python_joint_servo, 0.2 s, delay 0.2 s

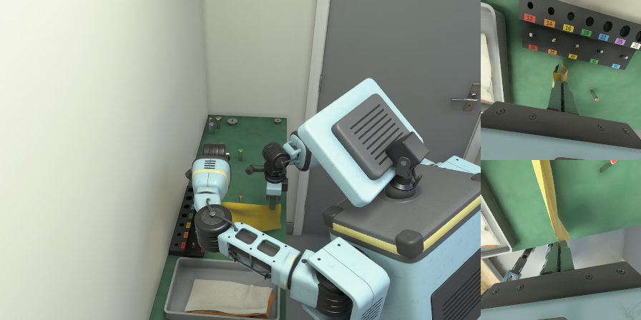R joints 108 7 -85 83 -93 94 -150, 484 30 145, 0 1 -100, 72 -70 -1, 2. L joints 109 22 -86 64 -93 92 -93, 616 169 144, 0 0 -100, 71 -70 0, 3. Torso joints 456. Base. Camera -284 781 1148, 62 -50 -60, -62 -78 0
right.servo_j([1.882, 0.119, -1.485, 1.448, -1.621, 1.634, -2.617])
right.gripper.move(0.002)
left.servo_j([1.905, 0.391, -1.501, 1.119, -1.617, 1.612, -1.623])
left.gripper.move(0.003)
torso.move(0.456)
base.move(0.000, 0.000, 0.000)

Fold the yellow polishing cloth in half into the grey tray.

right.servo_j([1.949, 0.071, -1.439, 1.338, -1.567, 1.692, -2.673])
right.gripper.move(0.005)
left.servo_j([1.973, 0.359, -1.481, 1.011, -1.592, 1.681, -1.697])
left.gripper.move(0.004)
